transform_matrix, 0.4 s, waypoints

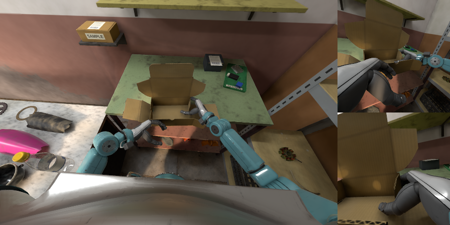R 523 -59 815, 27 79 -54, 95 -14 27, 55, tips 26 14 124, 21 84 125, 4 84 125. L 329 50 854, -10 -78 -62, -99 13 0, 59, tips 15 -10 124, 21 -84 126, 4 -83 125. Base. Head 4 57. Camera 141 5 1339, 54 4 -84, 7 -100 0
right matrix: -0.143 0.952 0.270 0.523 0.591 -0.137 0.795 -0.059 0.794 0.273 -0.544 0.815; gripper: 0.055; thumb: 0.026 0.014 0.124; index: 0.021 0.084 0.125; middle: 0.004 0.084 0.125
left matrix: -0.074 -0.992 -0.102 0.329 -0.612 0.126 -0.781 0.050 0.788 0.005 -0.616 0.854; gripper: 0.059; thumb: 0.015 -0.010 0.124; index: 0.021 -0.084 0.126; middle: 0.004 -0.083 0.125
base: 0.000 0.000 0.000
head: 0.070 0.998

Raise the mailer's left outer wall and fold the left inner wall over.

right matrix: -0.146 0.952 0.269 0.522 0.602 -0.131 0.788 -0.059 0.785 0.277 -0.554 0.808; gripper: 0.061; thumb: 0.015 0.008 0.125; index: 0.022 0.083 0.125; middle: 0.004 0.083 0.125
left matrix: -0.109 -0.983 -0.147 0.336 -0.607 0.182 -0.774 0.061 0.788 0.005 -0.616 0.854; gripper: 0.060; index: 0.022 -0.084 0.126; middle: 0.004 -0.084 0.125
